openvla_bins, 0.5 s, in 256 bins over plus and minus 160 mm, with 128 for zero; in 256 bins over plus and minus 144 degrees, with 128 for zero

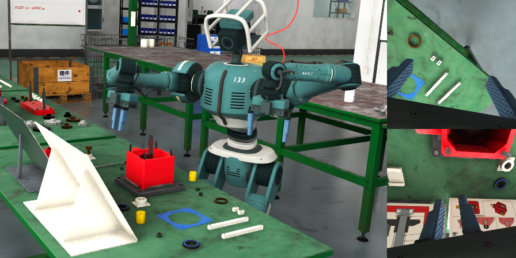R -262 -9 1858, -16 98 10, 77 19 -61, 22. L 239 18 1729, -7 97 24, 87 18 -47, 110. Base. Camera 654, 6 -97 -23

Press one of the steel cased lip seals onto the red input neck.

128 128 128 128 128 128 51 128 128 128 128 128 128 255 141 155 139
